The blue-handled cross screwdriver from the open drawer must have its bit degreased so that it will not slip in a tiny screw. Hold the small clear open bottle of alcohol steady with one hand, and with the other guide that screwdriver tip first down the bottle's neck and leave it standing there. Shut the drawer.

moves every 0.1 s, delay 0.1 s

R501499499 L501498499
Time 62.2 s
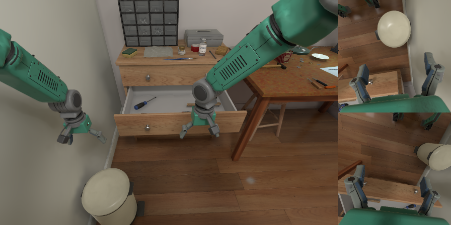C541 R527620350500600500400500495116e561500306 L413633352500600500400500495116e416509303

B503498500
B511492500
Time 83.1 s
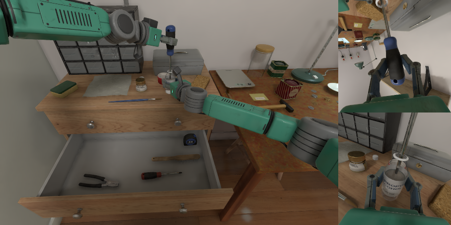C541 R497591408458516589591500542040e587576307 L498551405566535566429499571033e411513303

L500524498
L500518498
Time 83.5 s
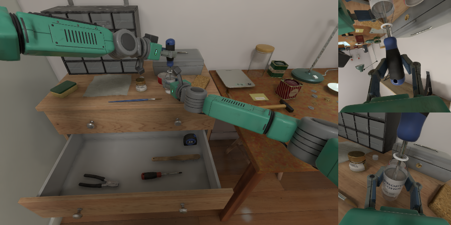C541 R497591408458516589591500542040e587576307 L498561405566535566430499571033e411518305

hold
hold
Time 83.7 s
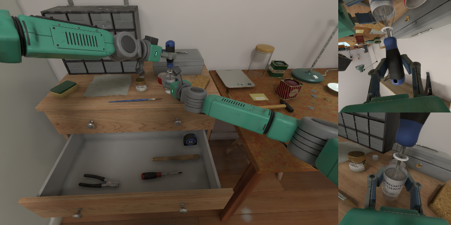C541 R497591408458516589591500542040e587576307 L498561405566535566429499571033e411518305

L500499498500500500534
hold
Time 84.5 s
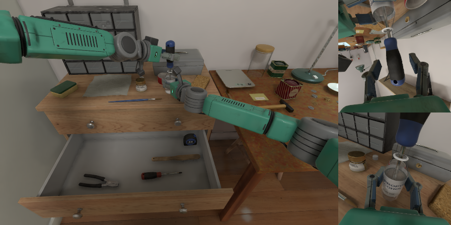C541 R497591408458516589591500542040e587576307 L498561405566535566429499571068e411518305

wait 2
L497496494
R500498498500500500539 L492494490
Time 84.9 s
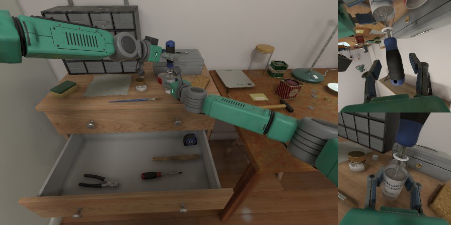C541 R497591408458516589591501542040e587576307 L498561404566535566430499571068e410517304

L484490483
L478488476499500500500
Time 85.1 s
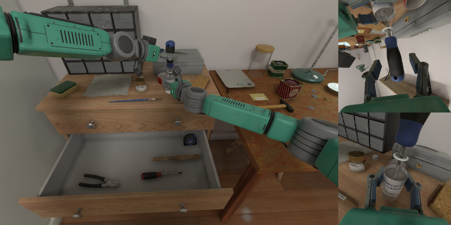C541 R497591408458516589591501542042e587576307 L495560401566535566429499571068e407514303

L476492469498499501500
R499498499 L477501465496497501500
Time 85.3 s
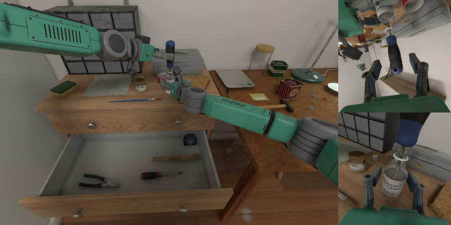C541 R497591408458516589591500542080e588576307 L490558395566536566429500570068e402507299

L482514462493495502500
L485525460490493503500
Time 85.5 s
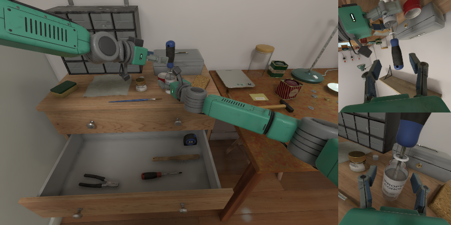C541 R497591408458516589591500542079e588576308 L485560388563539567426502568068e401499295

L487531459489491503500
L487533459489490504500
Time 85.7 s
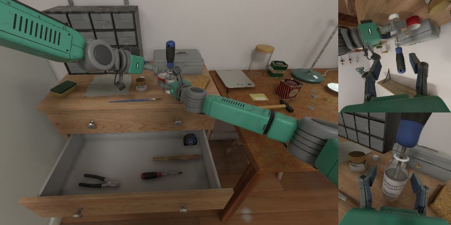C541 R497591408458516589591500542080e587576308 L482567379558546568422506562068e405491291

L487535458489490504500
R501498498 L487535458488490504460
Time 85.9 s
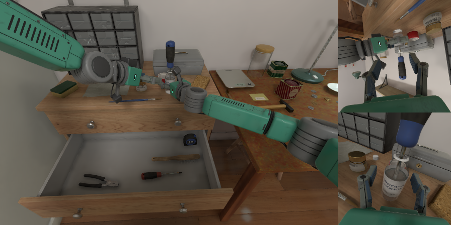C541 R497591408458516589591500542080e587576308 L479575370552552568418509556068e411486289

R503497493 L487535458488490504460
R506496487 L487534458489491504460
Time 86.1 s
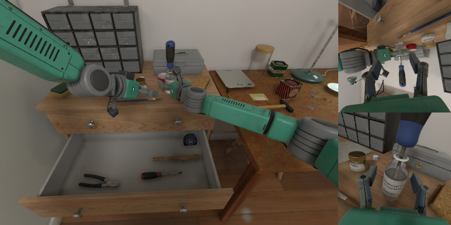C541 R498591407458516589591501542080e589576307 L476582362545560566413511549068e416482287

R509495481 L488534458489491503500
R510494477 L487534458488490503500
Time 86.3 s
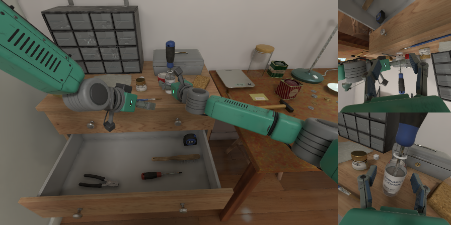C541 R499590403458516589591500542080e592577306 L473590353539566564410513542055e421481287

R512492475 L487534458488490504460
R512489473e521502492 L487534458489491504471
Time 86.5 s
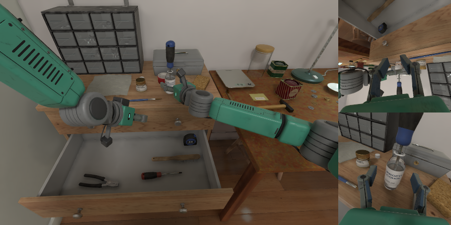C541 R502589398458516589591500542080e597577305 L470597344533572561407514534015e426481287

R513486471 L487534457489491503500
R513484471500500500536 L487534458489490503500
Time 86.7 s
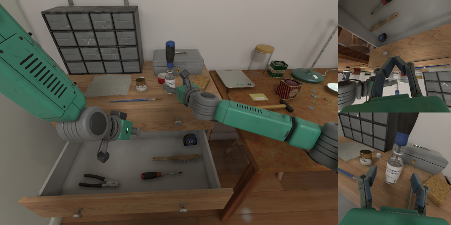C541 R505587392458516589591501542080e602577303 L468605335527577557405514527000e430483288

R512483473 L487534458489490504500
R510485477 L487533458489491504500
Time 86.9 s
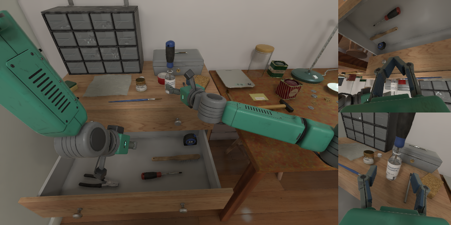C541 R507583386458516589591501542079e607576301 L465613326521582552403513518000e435485290

R506488483 L486533458488491503500
R503492490 L486534458488490503500
